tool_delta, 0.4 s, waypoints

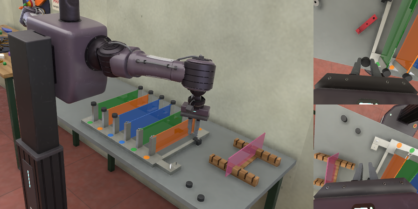R 191 710 1222, 0 100 0, -95 0 32, 16. L -318 748 1647, 0 100 1, 83 1 -56, 26. Base. Camera 891, 2 44 90, 100 -6 0

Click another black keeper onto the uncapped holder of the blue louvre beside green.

R500499500500500500500 L462644483499499495474 B500500500
